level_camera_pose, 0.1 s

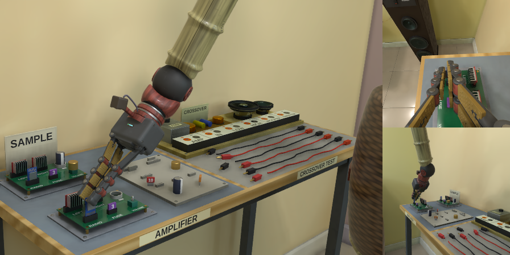R -164 438 932, -50 69 -53, -71 2 70, 4. Camera 509, 2 30 95, 100 -6 0
R459610483450569447429502570004

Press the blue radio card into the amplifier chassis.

R459611483450569447429502570000
